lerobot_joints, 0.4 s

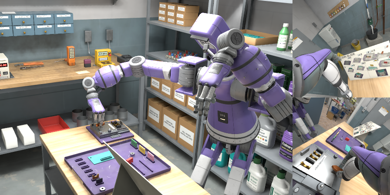R joints 118 96 -116 59 140 -82 -115, 283 -597 72, 0 1 -100, 42 91 1, 3, tips 15 34 124, 16 57 126, 7 45 63, -10 43 55. L joints 126 25 -47 85 59 -114 43, 568 123 454, 0 0 -100, -100 0 0, 96, tips 15 12 123, 21 -106 124, 4 -106 125, -13 -107 122. Torso joints 414. Base. Camera 1483 504 834, -78 -52 -35, -57 82 4
{"right_j1.pos": 118.2, "right_j2.pos": 96.2, "right_j3.pos": -115.6, "right_j4.pos": 59.2, "right_j5.pos": 139.7, "right_j6.pos": -81.8, "right_j7.pos": -114.5, "right_grip.pos": 3, "right_thumb_x.pos": 15.5, "right_thumb_y.pos": 33.5, "right_thumb_z.pos": 123.9, "right_index_x.pos": 16.1, "right_index_y.pos": 57.4, "right_index_z.pos": 125.7, "right_middle_x.pos": 6.6, "right_middle_y.pos": 44.9, "right_middle_z.pos": 62.9, "right_ring_x.pos": -9.9, "right_ring_y.pos": 43.0, "right_ring_z.pos": 55.2, "left_j1.pos": 125.6, "left_j2.pos": 24.9, "left_j3.pos": -47.0, "left_j4.pos": 84.6, "left_j5.pos": 58.7, "left_j6.pos": -113.8, "left_j7.pos": 43.0, "left_grip.pos": 100, "left_thumb_x.pos": 15.1, "left_thumb_y.pos": 12.0, "left_thumb_z.pos": 123.1, "left_index_x.pos": 21.1, "left_index_y.pos": -105.7, "left_index_z.pos": 124.2, "left_middle_x.pos": 4.0, "left_middle_y.pos": -106.2, "left_middle_z.pos": 125.3, "left_ring_x.pos": -12.5, "left_ring_y.pos": -106.9, "left_ring_z.pos": 121.5, "t1.pos": 414.4, "forward.pos": 0.0, "left.pos": 0.0, "turn_left.pos": 0.0}

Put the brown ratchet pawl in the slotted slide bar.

{"right_j1.pos": 117.4, "right_j2.pos": 96.1, "right_j3.pos": -116.6, "right_j4.pos": 60.6, "right_j5.pos": 140.1, "right_j6.pos": -78.6, "right_j7.pos": -113.9, "right_grip.pos": 0, "right_thumb_x.pos": 16.2, "right_thumb_y.pos": 45.2, "right_thumb_z.pos": 121.2, "right_index_x.pos": 17.8, "right_index_y.pos": 45.6, "right_index_z.pos": 121.7, "right_middle_x.pos": 6.6, "right_middle_y.pos": 45.0, "right_middle_z.pos": 62.8, "right_ring_x.pos": -9.9, "right_ring_y.pos": 42.1, "right_ring_z.pos": 55.8, "left_j1.pos": 125.6, "left_j2.pos": 24.8, "left_j3.pos": -47.0, "left_j4.pos": 84.6, "left_j5.pos": 58.7, "left_j6.pos": -113.8, "left_j7.pos": 43.0, "left_grip.pos": 100, "left_thumb_x.pos": 15.1, "left_thumb_y.pos": 12.0, "left_thumb_z.pos": 123.1, "left_index_x.pos": 21.1, "left_index_y.pos": -105.7, "left_index_z.pos": 124.2, "left_middle_x.pos": 4.0, "left_middle_y.pos": -106.2, "left_middle_z.pos": 125.3, "left_ring_x.pos": -12.5, "left_ring_y.pos": -106.9, "left_ring_z.pos": 121.5, "t1.pos": 414.4, "forward.pos": -0.1, "left.pos": -0.1, "turn_left.pos": 0.0}
